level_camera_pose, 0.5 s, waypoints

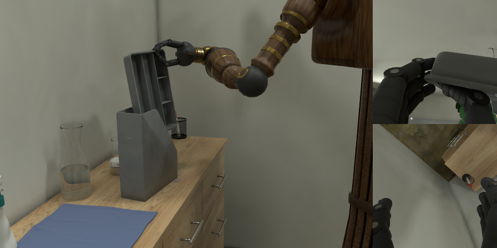R 310 -123 2052, 0 100 0, -87 0 -49, 126, tips 0 -75 145, 23 74 147, 0 74 147, -23 74 147. L -109 102 1558, -93 -12 -35, -6 98 -17, 0, tips 0 9 143, 23 -4 144, 0 -6 147, -23 -5 146. Camera 580, 0 24 97, 100 1 0
R577469763500600500413500451126t500500500i500500500m500500500r500500500 L473526639407488465494598483000t500500500i500500500m500500500r500500500

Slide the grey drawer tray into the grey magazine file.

R578469763 L468539627407488464494598482000t500478488i500519489m500516492r500504499
